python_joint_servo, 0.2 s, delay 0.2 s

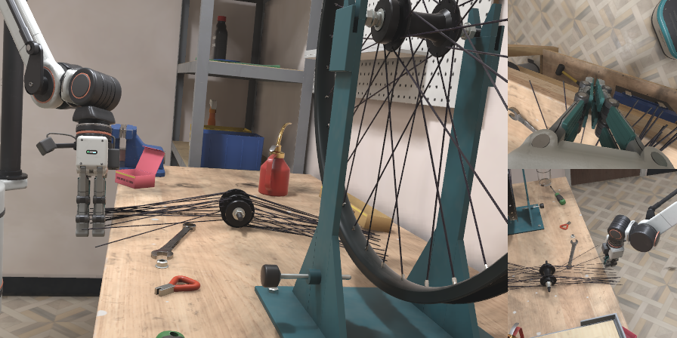R joints -2 19 141 -11 77 -42, 567 -25 -3, 23 -18 -96, -68 67 -29, 5. Torso joints 18. Camera 1303 -673 275, -52 84 -15, 84 54 10
arm.servo_j([-0.041, 0.336, 2.466, -0.196, 1.344, -0.732])
arm.gripper.move(0.005)
torso.move(0.018)

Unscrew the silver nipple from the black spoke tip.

arm.servo_j([-0.174, 0.347, 2.633, -0.518, 1.188, -0.462])
arm.gripper.move(0.020)
